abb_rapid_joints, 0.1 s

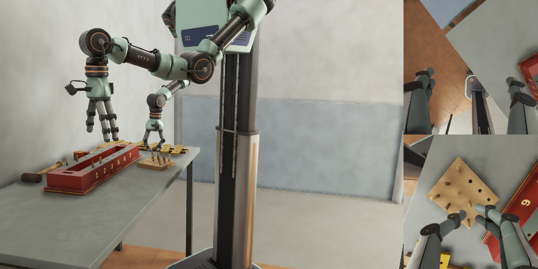R joints -50 21 114 16 -57 29, 151 -311 846, 9 2 -100, 93 -35 8, 14, tips 0 -16 145, 12 15 146, -12 15 146. L joints 38 -10 67 -8 -105 94, 600 154 1055, 0 0 -100, 0 -100 0, 126, tips 0 75 145, 12 -74 147, -12 -74 147. Torso joints 916. Base. Camera 923 969 1222, -63 -75 -20, -77 64 2
T_ROB_R: MoveAbsJ [-49.6,20.8,113.8,15.5,-57.4,29.1], vmax, fine, tool0;
T_ROB_R: g_MoveTo 14.1;
T_ROB_R: Set_thumb [0.0,-16.3,145.5];
T_ROB_R: Set_index [11.5,14.8,146.4];
T_ROB_R: Set_middle [-11.5,15.0,146.3];
T_ROB_L: MoveAbsJ [38.1,-10.1,66.9,-8.3,-105.3,94.1], vmax, fine, tool0;
T_ROB_L: g_MoveTo 126.1;
T_ROB_L: Set_thumb [0.0,75.1,145.4];
T_ROB_L: Set_index [11.5,-74.1,146.5];
T_ROB_L: Set_middle [-11.5,-74.1,146.5];
Set_torso [916.3];
Set_base [0.0,0.0,0.0];

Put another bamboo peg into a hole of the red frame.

T_ROB_R: MoveAbsJ [-49.2,20.4,113.1,15.5,-57.3,28.7], vmax, fine, tool0;
T_ROB_R: g_MoveTo 14.0;
T_ROB_R: Set_thumb [0.0,-16.8,145.4];
T_ROB_R: Set_index [11.5,15.0,146.2];
T_ROB_R: Set_middle [-11.5,15.1,146.2];
T_ROB_L: MoveAbsJ [38.1,-10.1,66.8,-8.2,-105.3,94.2], vmax, fine, tool0;
Set_base [0.1,0.0,0.0];
